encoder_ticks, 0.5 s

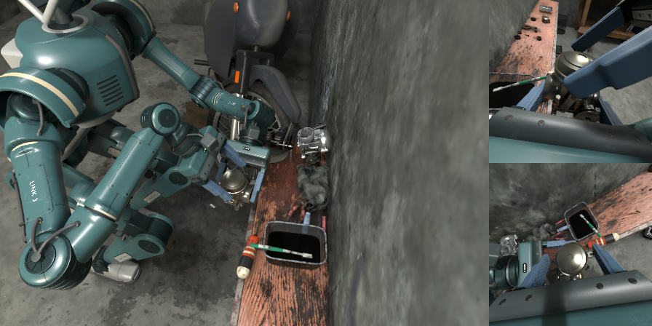R joints 57 56 -48 135 -131 92 78, 459 -211 203, 67 5 -74, -18 -96 -22, 81. L joints 50 -5 -45 72 -102 72 -51, 461 -196 137, -16 -85 -51, -98 19 -1, 83. Torso joints 135. Camera 557 -699 757, -10 70 -71, 99 16 1
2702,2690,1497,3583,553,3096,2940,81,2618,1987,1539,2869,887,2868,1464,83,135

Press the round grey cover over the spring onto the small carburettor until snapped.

2703,2686,1495,3583,551,3101,2940,96,2618,1988,1540,2871,889,2868,1464,73,135
